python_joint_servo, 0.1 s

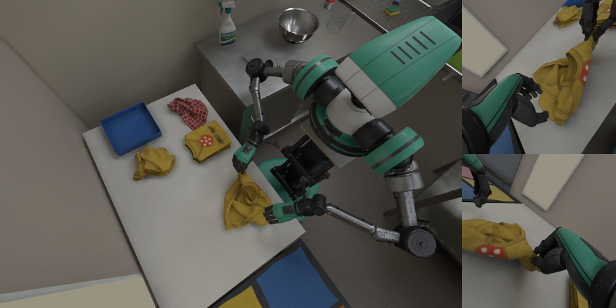R joints 31 62 -54 133 9 -48 66, 444 -105 926, 32 23 -92, 89 25 37, 0, tips 17 35 124, 23 51 126, 3 49 126, -13 47 122, -28 49 109. L joints 50 65 -63 129 44 -55 45, 433 125 925, 4 -12 -99, -91 41 -8, 42, tips 15 -18 124, 21 -75 125, 4 -75 125, -12 -76 121, -28 -78 109. Torso joints 292. Base. Camera 743 164 1916, -28 -34 -90, -83 55 5
right.servo_j([0.535, 1.082, -0.946, 2.324, 0.159, -0.844, 1.145])
right.gripper.move(0.000)
right.move_thumb(0.017, 0.035, 0.124)
right.move_index(0.023, 0.051, 0.126)
right.move_middle(0.003, 0.049, 0.126)
right.move_ring(-0.013, 0.047, 0.122)
right.move_little(-0.028, 0.049, 0.109)
left.servo_j([0.872, 1.128, -1.096, 2.251, 0.763, -0.955, 0.786])
left.gripper.move(0.042)
left.move_thumb(0.015, -0.018, 0.124)
left.move_index(0.021, -0.075, 0.125)
left.move_middle(0.004, -0.075, 0.125)
left.move_ring(-0.012, -0.076, 0.121)
left.move_little(-0.028, -0.078, 0.109)
torso.move(0.292)
base.move(0.000, 0.000, 0.000)

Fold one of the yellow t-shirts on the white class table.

right.servo_j([0.594, 1.076, -0.922, 2.331, 0.244, -0.869, 1.107])
right.move_thumb(0.019, 0.069, 0.108)
right.move_index(0.018, 0.030, 0.116)
right.move_middle(0.005, 0.038, 0.121)
right.move_ring(-0.013, 0.048, 0.122)
left.move_index(0.021, -0.076, 0.125)
left.move_ring(-0.012, -0.075, 0.122)
